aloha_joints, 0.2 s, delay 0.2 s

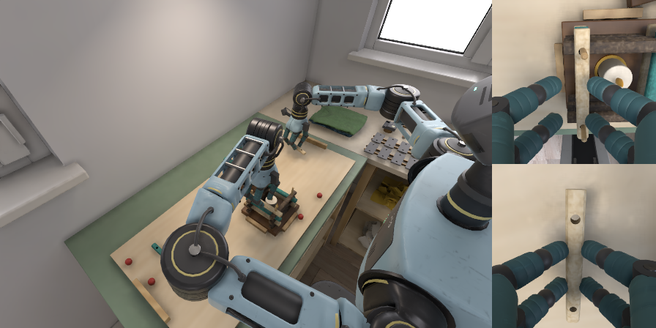R joints 93 59 -96 88 -88 87 -47, 520 -336 63, 0 0 -100, -25 -97 0, 8, tips 19 -12 130, 19 13 131, -19 12 131, -19 -13 131. L joints 100 23 -88 101 -81 94 -15, 423 27 139, 0 0 -100, -5 -100 0, 20, tips 19 18 131, 19 -18 131, -19 -18 131, -19 18 131. Torso joints 553. Base. Camera 174 390 681, 47 -56 -69, -77 -64 -1
[1.737, 0.409, -1.538, 1.761, -1.406, 1.637, -0.257, 0.18, 0.019, 0.018, 0.131, 0.019, -0.018, 0.131, -0.019, -0.018, 0.131, -0.019, 0.018, 0.131, 1.629, 1.025, -1.667, 1.529, -1.542, 1.521, -0.813, 0.08, 0.019, -0.012, 0.130, 0.019, 0.013, 0.131, -0.019, 0.012, 0.131, -0.019, -0.013, 0.131, 0.553, 0.000, 0.000, 0.000]

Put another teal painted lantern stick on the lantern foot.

[1.711, 0.649, -1.554, 1.726, -1.445, 1.648, -0.510, 0.18, 0.019, 0.017, 0.131, 0.019, -0.018, 0.131, -0.019, -0.018, 0.131, -0.019, 0.018, 0.131, 1.755, 0.946, -1.632, 1.702, -1.455, 1.638, -0.656, 0.00, 0.019, -0.001, 0.125, 0.019, -0.005, 0.122, -0.019, -0.007, 0.122, -0.019, 0.006, 0.122, 0.552, 0.000, 0.000, 0.000]
